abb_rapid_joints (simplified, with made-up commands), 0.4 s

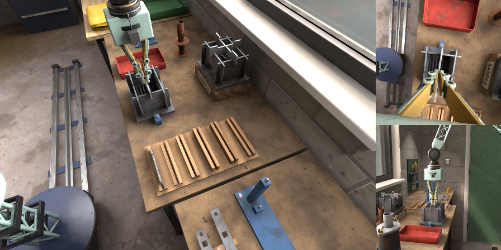R joints -14 45 112 0 22 -75, 726 171 943, 1 0 -100, 100 -1 1, 4. Torso joints 244. Camera 679 -438 1429, 19 55 -81, 93 -37 -3
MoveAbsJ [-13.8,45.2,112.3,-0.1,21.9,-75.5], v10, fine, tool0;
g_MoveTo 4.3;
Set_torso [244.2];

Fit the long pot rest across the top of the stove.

MoveAbsJ [-13.8,44.7,112.3,-0.1,22.5,-75.6], v20, fine, tool0;
g_MoveTo 22.3;
